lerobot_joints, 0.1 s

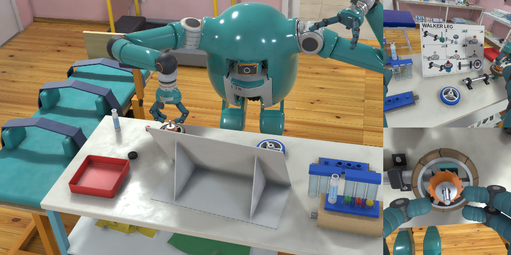R joints 108 72 -65 104 -81 100 -29, 503 -231 118, 0 -5 -100, -7 -100 5, 31, tips 0 -25 130, 12 24 131, -12 23 130. L joints 22 70 84 141 -69 81 -60, 316 306 374, 84 -51 -19, -50 -86 11, 126, tips 0 75 145, 12 -74 147, -12 -74 147. Torso joints 395. Base. Camera 1863 209 1128, -78 -21 -59, -20 98 -8
{"right_j1.pos": 108.3, "right_j2.pos": 72.3, "right_j3.pos": -64.9, "right_j4.pos": 103.6, "right_j5.pos": -81.2, "right_j6.pos": 100.1, "right_j7.pos": -28.9, "right_grip.pos": 25, "right_thumb_x.pos": 0.0, "right_thumb_y.pos": -24.8, "right_thumb_z.pos": 129.6, "right_index_x.pos": 11.5, "right_index_y.pos": 24.0, "right_index_z.pos": 130.7, "right_middle_x.pos": -11.5, "right_middle_y.pos": 23.2, "right_middle_z.pos": 130.1, "left_j1.pos": 22.1, "left_j2.pos": 70.3, "left_j3.pos": 84.2, "left_j4.pos": 141.2, "left_j5.pos": -69.2, "left_j6.pos": 81.3, "left_j7.pos": -59.5, "left_grip.pos": 100, "left_thumb_x.pos": 0.0, "left_thumb_y.pos": 75.2, "left_thumb_z.pos": 145.4, "left_index_x.pos": 11.5, "left_index_y.pos": -74.1, "left_index_z.pos": 146.5, "left_middle_x.pos": -11.5, "left_middle_y.pos": -74.1, "left_middle_z.pos": 146.5, "t1.pos": 394.6, "forward.pos": 0.0, "left.pos": 0.0, "turn_left.pos": 0.0}

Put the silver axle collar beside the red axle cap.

{"right_j1.pos": 105.7, "right_j2.pos": 72.2, "right_j3.pos": -65.5, "right_j4.pos": 104.6, "right_j5.pos": -83.0, "right_j6.pos": 97.6, "right_j7.pos": -28.7, "right_grip.pos": 25, "right_thumb_x.pos": 0.0, "right_thumb_y.pos": -25.0, "right_thumb_z.pos": 129.9, "right_index_x.pos": 11.5, "right_index_y.pos": 23.7, "right_index_z.pos": 130.1, "right_middle_x.pos": -11.5, "right_middle_y.pos": 22.9, "right_middle_z.pos": 129.4, "left_j1.pos": 22.2, "left_j2.pos": 70.3, "left_j3.pos": 84.2, "left_j4.pos": 141.3, "left_j5.pos": -69.2, "left_j6.pos": 81.4, "left_j7.pos": -59.5, "left_grip.pos": 100, "left_thumb_x.pos": 0.0, "left_thumb_y.pos": 75.2, "left_thumb_z.pos": 145.4, "left_index_x.pos": 11.5, "left_index_y.pos": -74.1, "left_index_z.pos": 146.5, "left_middle_x.pos": -11.5, "left_middle_y.pos": -74.1, "left_middle_z.pos": 146.5, "t1.pos": 394.6, "forward.pos": 0.0, "left.pos": 0.0, "turn_left.pos": 0.0}
